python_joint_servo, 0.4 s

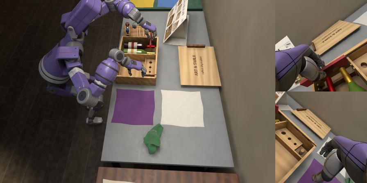R joints 118 75 -53 121 78 -90 42, 489 -300 184, 0 0 -100, 100 0 0, 59, tips 15 9 124, 21 84 125, 4 84 125, -12 85 122. L joints 137 29 -86 91 69 -75 54, 631 41 163, 5 -1 -100, -98 19 -5, 3, tips 16 -38 124, 25 -55 126, 7 -56 125, -11 -43 55. Torso joints 291. Base. Camera 452 -1133 1202, 2 56 -83, 99 -10 -4
right.servo_j([2.058, 1.300, -0.925, 2.103, 1.354, -1.577, 0.738])
right.gripper.move(0.059)
right.move_thumb(0.015, 0.009, 0.124)
right.move_index(0.021, 0.084, 0.125)
right.move_middle(0.004, 0.084, 0.125)
right.move_ring(-0.012, 0.085, 0.122)
left.servo_j([2.389, 0.504, -1.501, 1.592, 1.201, -1.310, 0.943])
left.gripper.move(0.003)
left.move_thumb(0.016, -0.038, 0.124)
left.move_index(0.025, -0.055, 0.126)
left.move_middle(0.007, -0.056, 0.125)
left.move_ring(-0.011, -0.043, 0.055)
torso.move(0.291)
base.move(0.000, 0.000, 0.000)

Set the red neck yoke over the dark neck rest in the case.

right.servo_j([2.062, 1.299, -0.922, 2.101, 1.357, -1.581, 0.736])
right.gripper.move(0.060)
right.move_index(0.021, 0.083, 0.125)
right.move_ring(-0.012, 0.084, 0.122)
left.servo_j([2.376, 0.486, -1.539, 1.604, 1.175, -1.276, 0.985])
left.gripper.move(0.000)
left.move_thumb(0.018, -0.059, 0.116)
left.move_index(0.022, -0.044, 0.121)
left.move_middle(0.006, -0.046, 0.120)
torso.move(0.290)
